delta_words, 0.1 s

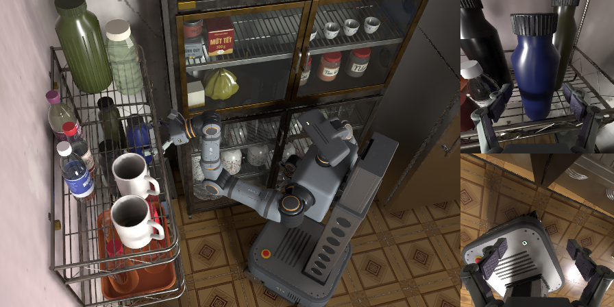R 369 1926 1175, 0 100 0, 83 0 55, 106. L -239 1136 867, -95 30 -10, -10 0 99, 94. Camera 2326, 3 81 58, 100 -4 0

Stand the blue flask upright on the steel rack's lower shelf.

R right 0 tipaway 0 L right 57 up 10 away 12 cw 1 tipleft 5
